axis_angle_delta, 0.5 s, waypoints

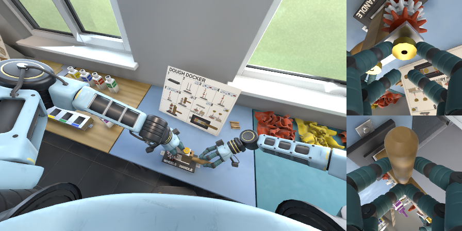R 288 -135 100, -27 78 -57, -74 21 64, 20, tips 18 -20 131, 19 16 131, -19 6 130, -19 -5 131. L 329 5 185, 19 -30 -94, 85 53 0, 22, tips 19 19 130, 19 -19 131, -19 -11 128, -19 12 128. Base. Camera 125 3 705, 56 4 -83, 6 -100 0

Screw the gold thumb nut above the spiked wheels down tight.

right position: 0.0 0.0 0.0; rotation: -0.70 -0.61 0.37 0.1; gripper: 0.5; thumb: 0.0 0.9 -0.2; index: 0.0 -1.3 -0.5; middle: 0.0 -1.2 -0.6; ring: 0.0 1.2 -0.6
left position: -1.6 0.1 0.1; rotation: 0.00 0.00 -1.00 70.8; gripper: 0.7; thumb: 0.0 -0.8 -0.2; index: 0.0 1.3 -0.5; middle: 0.0 0.4 -0.2; ring: 0.0 -0.4 -0.1
base: 0.0 0.0 0.0
